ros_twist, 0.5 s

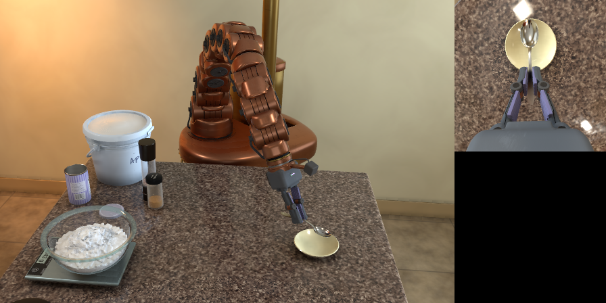R 284 657 69, -6 46 -88, 99 13 0, 8. Camera 1073 1328 770, -57 -69 -46, -77 63 1

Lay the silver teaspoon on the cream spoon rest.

twist: {linear: {x: -0.003, y: 0.010, z: -0.047}, angular: {x: -0.11, y: -0.03, z: 0.00}}
gripper: {position: 0.007}
